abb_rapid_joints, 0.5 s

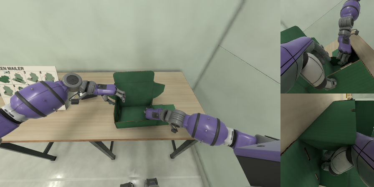R joints 25 50 -56 108 24 -19 -42, 424 -119 24, 77 -2 -64, 3 100 1, 0, tips 15 40 123, 22 54 125, 6 49 125, -10 43 56. L joints 62 48 -65 94 117 -54 -65, 423 67 166, 1 -37 -93, -3 93 -37, 46, tips 15 -16 124, 24 -78 126, 7 -77 125, -10 -40 66. Torso joints 537. Base. Camera 85 -10 572, 68 -9 -73, -14 -99 0
T_ROB_R: MoveAbsJ [25.2,50.2,-55.6,108.0,24.2,-18.5,-42.0], vmax, fine, tool0;
T_ROB_R: g_MoveTo 0.0;
T_ROB_R: Set_thumb [15.0,39.7,123.5];
T_ROB_R: Set_index [21.5,54.4,125.0];
T_ROB_R: Set_middle [5.6,49.3,125.2];
T_ROB_R: Set_ring [-10.1,43.3,56.1];
T_ROB_L: MoveAbsJ [62.3,47.9,-65.1,94.4,117.4,-53.6,-65.0], vmax, fine, tool0;
T_ROB_L: g_MoveTo 45.9;
T_ROB_L: Set_thumb [15.1,-16.5,124.1];
T_ROB_L: Set_index [24.1,-77.7,125.8];
T_ROB_L: Set_middle [6.6,-77.1,125.5];
T_ROB_L: Set_ring [-9.9,-39.7,66.2];
Set_torso [536.6];
Set_base [0.0,0.0,0.0];

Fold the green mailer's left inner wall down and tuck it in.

T_ROB_R: MoveAbsJ [20.8,48.0,-52.5,105.3,18.8,-14.2,-42.5], vmax, fine, tool0;
T_ROB_R: g_MoveTo 0.4;
T_ROB_R: Set_thumb [19.4,71.1,107.3];
T_ROB_R: Set_index [19.8,37.8,117.3];
T_ROB_R: Set_middle [4.3,34.1,116.0];
T_ROB_L: MoveAbsJ [63.8,45.6,-66.7,95.4,113.7,-52.1,-60.8], vmax, fine, tool0;
T_ROB_L: g_MoveTo 44.9;
T_ROB_L: Set_thumb [15.1,-17.9,123.6];
T_ROB_L: Set_ring [-9.9,-39.6,66.2];
Set_torso [535.5];
